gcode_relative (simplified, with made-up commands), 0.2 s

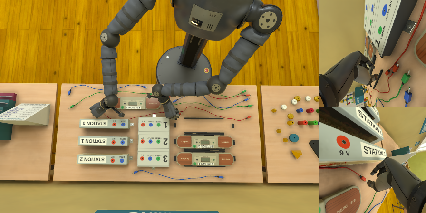R 626 -411 60, -16 -34 -93, 90 -44 0, 9, tips 15 30 125, 15 63 125, 6 44 75, -10 40 66, -22 39 60. L 481 47 64, -19 67 -72, -96 -27 0, 8, tips 15 -30 125, 15 -63 125, 6 -44 75, -10 -40 66, -22 -39 60. Base. Camera 650 -7 1261, -14 -5 -99, -35 94 0

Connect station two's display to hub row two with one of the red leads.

T1 G91 G1 X-0.4 Y0.7 Z-6.0 A0.0 B0.0 C0.0 S8.9
T2 G91 G1 X-5.0 Y1.1 Z-9.4 A0.6 B-0.1 C0.6 S8.8
